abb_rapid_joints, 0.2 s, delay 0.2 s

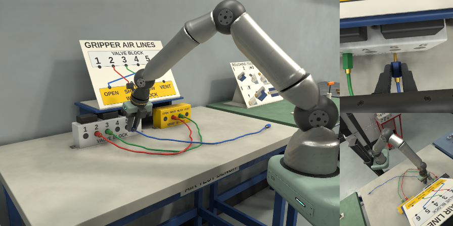R joints 28 38 -8 93 -12 28 36, 557 -388 933, 21 -36 -91, -86 -51 0, 17. Torso joints 510. Base. Camera 594 714 1262, -17 -96 -24, -99 17 0
MoveAbsJ [27.7,37.7,-7.9,92.5,-12.3,28.3,36.3], vmax, fine, tool0;
g_MoveTo 17.1;
Set_torso [509.7];
Set_base [0.0,0.0,0.0];

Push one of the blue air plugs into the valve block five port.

MoveAbsJ [29.0,39.4,-7.2,89.3,-11.7,29.7,35.0], vmax, fine, tool0;
g_MoveTo 0.0;
